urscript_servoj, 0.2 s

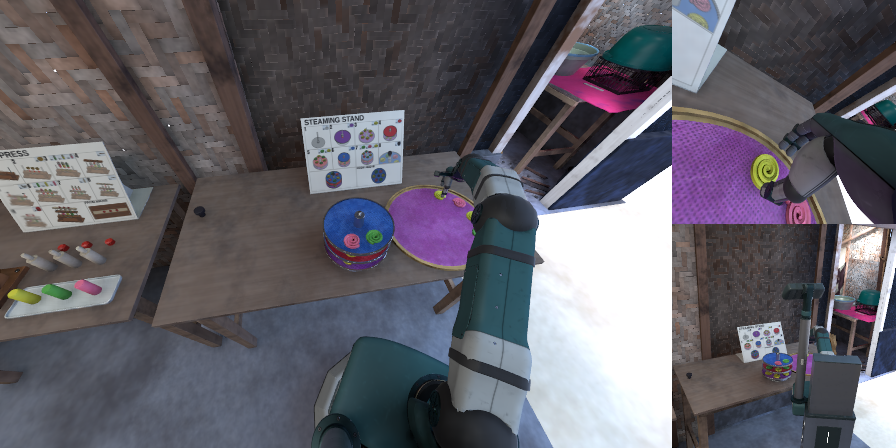R joints -4 61 55 27 0, 821 72 48, 0 0 -100, 100 8 0, 54, tips 15 12 125, 21 81 126, 4 81 126. Torso joints 565. Base. Head 24 53. Camera 8 203 709, 55 25 -80, 41 -91 0
servoj([-0.0747, 1.0712, 0.9534, 0.4715, -0.0032])
rq_move(112)
set_thumb([0.015, 0.012, 0.125])
set_index([0.021, 0.081, 0.126])
set_middle([0.004, 0.081, 0.126])
set_torso([0.565])
set_base([0.000, 0.000, 0.0000])
set_head([0.4223, 0.9213])

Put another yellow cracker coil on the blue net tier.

servoj([-0.0738, 1.0958, 0.9526, 0.4483, -0.0040])
rq_move(93)
set_thumb([0.015, 0.008, 0.125])
set_index([0.021, 0.085, 0.126])
set_middle([0.005, 0.085, 0.126])
set_base([0.000, 0.000, -0.0001])
